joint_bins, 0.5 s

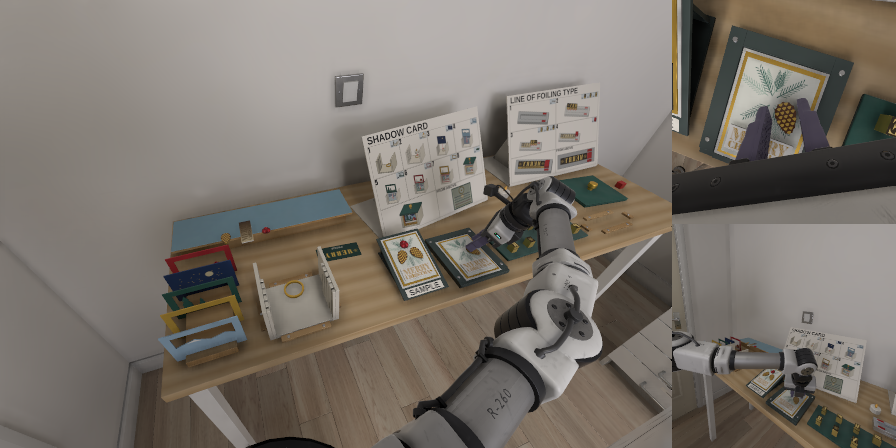R joints 82 82 -81 36 -77 82 -76, 635 -585 45, 38 21 -90, 47 -88 -1, 30. Torso joints 651. Camera 247 -31 629, 69 -28 -67, -37 -93 0

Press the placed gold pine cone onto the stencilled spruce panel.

127 130 122 131 122 127 135 0 128
